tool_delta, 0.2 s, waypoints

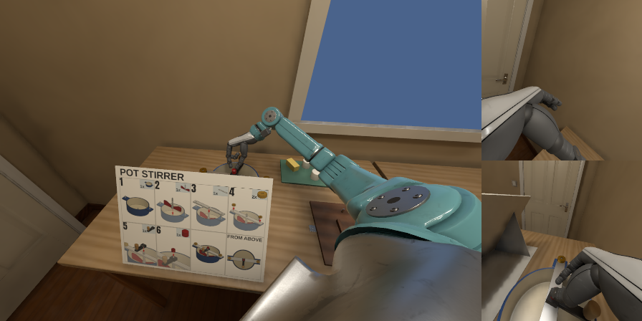R -27 422 473, -19 87 -45, -93 -1 37, 2, tips 15 34 124, 16 57 126, 7 43 74. L -431 30 179, 56 45 70, 77 3 -64, 96, tips 15 12 123, 21 -106 124, 4 -106 125. Base. Head -40 40. Camera 553, 0 64 76, 100 0 0

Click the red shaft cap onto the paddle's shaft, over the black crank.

R502500499500481500499t500503500i500495500m500500500 L500500500
